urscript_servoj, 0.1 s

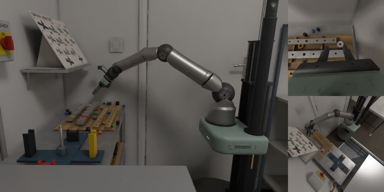R joints 14 52 -22 63 60 37 115, 795 -277 117, 69 0 -72, 4 -100 4, 45. Torso joints 347. Base. Camera 478 1070 403, -1 -97 -23, -100 1 1
servoj([0.2406, 0.9089, -0.3778, 1.1082, 1.0437, 0.6435, 2.0045])
rq_move(150)
set_torso([0.347])
set_base([0.000, 0.000, 0.0000])

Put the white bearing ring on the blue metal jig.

servoj([0.2421, 0.9363, -0.3797, 1.0675, 1.0622, 0.6380, 2.0643])
